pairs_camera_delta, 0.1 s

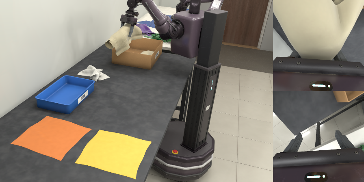R 332 -452 2421, -6 89 45, -72 -35 60, 90. L -76 -397 2099, -24 93 27, 80 34 -50, 67. Base. Camera 845, 6 -89 -45

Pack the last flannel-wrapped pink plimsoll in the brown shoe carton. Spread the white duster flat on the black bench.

R: position x=+0 y=+0 z=-1 | L: position x=+0 y=+0 z=-1 grip=-10 | base forward=+0 left=+0 turn_left=-0.1
